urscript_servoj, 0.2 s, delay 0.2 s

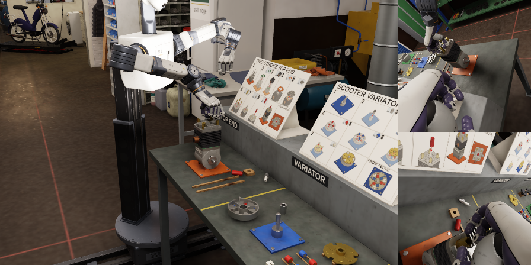R joints 114 59 -126 128 52 -61 83, 496 -231 216, -1 0 -100, 100 -3 -1, 11, tips 18 29 106, 18 66 108, 6 43 73, -10 41 62, -21 38 57. L joints 120 63 -112 125 124 -55 -34, 396 152 322, -1 0 -100, -7 100 0, 15, tips 17 -26 106, 17 -68 107, 7 -43 74, -10 -40 66, -22 -40 59. Torso joints 803. Base. Camera 1137 -1717 787, -40 84 -36, 91 43 -1
servoj([1.9869, 1.0221, -2.2026, 2.2319, 0.8996, -1.0643, 1.4573]) # right
rq_move(226) # right
set_thumb([0.018, 0.029, 0.106]) # right
set_index([0.018, 0.066, 0.108]) # right
set_middle([0.006, 0.043, 0.073]) # right
set_ring([-0.010, 0.041, 0.062]) # right
set_little([-0.021, 0.038, 0.057]) # right
servoj([2.0901, 1.1053, -1.9575, 2.1755, 2.1569, -0.9537, -0.5992]) # left
rq_move(216) # left
set_thumb([0.017, -0.026, 0.106]) # left
set_index([0.017, -0.068, 0.107]) # left
set_middle([0.007, -0.043, 0.074]) # left
set_ring([-0.010, -0.040, 0.066]) # left
set_little([-0.022, -0.040, 0.059]) # left
set_torso([0.803])
set_base([0.000, 0.000, 0.0000])

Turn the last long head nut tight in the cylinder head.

servoj([2.0584, 1.1298, -2.2952, 2.1058, 1.3206, -0.6246, 0.4633]) # right
set_thumb([0.017, 0.028, 0.106]) # right
set_index([0.018, 0.067, 0.108]) # right
set_middle([0.006, 0.044, 0.074]) # right
set_ring([-0.010, 0.041, 0.065]) # right
set_little([-0.021, 0.038, 0.059]) # right
servoj([2.0895, 1.1034, -1.9588, 2.1756, 2.1546, -0.9528, -0.5978]) # left
set_middle([0.006, -0.043, 0.074]) # left
set_little([-0.021, -0.040, 0.059]) # left
set_base([0.000, 0.000, 0.0001])
